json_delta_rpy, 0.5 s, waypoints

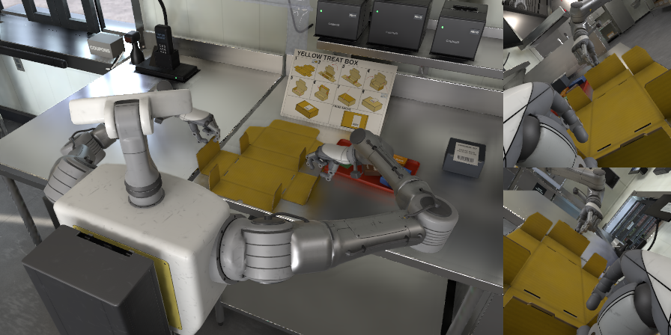R 671 -160 77, 8 36 -93, 17 91 37, 11, tips 17 34 119, 17 74 124, 7 47 80, -11 43 71. L 678 247 78, 6 -36 -93, -14 92 -37, 9, tips 17 -34 119, 18 -74 123, 7 -47 80, -11 -43 72. Base. Camera -410 -446 973, 70 34 -62, 43 -90 -1

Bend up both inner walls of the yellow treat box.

{"right": {"position": {"x": 1.3, "y": 20.5, "z": -8.0}, "rotation": {"roll": 3.5, "pitch": 0.2, "yaw": 0.0}, "thumb": {"thumb_x": -0.2, "thumb_y": -0.3, "thumb_z": 2.6}, "index": {"index_x": 0.2, "index_y": -1.2, "index_z": -0.5}, "middle": {"middle_x": 0.2, "middle_y": -0.2, "middle_z": 0.7}, "ring": {"ring_x": -0.4, "ring_y": 0.4, "ring_z": 0.4}}, "left": {"position": {"x": 2.3, "y": -18.8, "z": -8.0}, "rotation": {"roll": -3.5, "pitch": -0.3, "yaw": 0.2}, "thumb": {"thumb_x": -0.4, "thumb_y": 1.3, "thumb_z": 3.6}, "index": {"index_x": 0.0, "index_y": -0.2, "index_z": 0.4}, "middle": {"middle_x": 0.0, "middle_y": -0.1, "middle_z": 0.1}, "ring": {"ring_x": 0.0, "ring_y": 0.0, "ring_z": -1.2}}, "base": {"forward": -0.3, "left": -0.5, "turn_left": 0.0}}
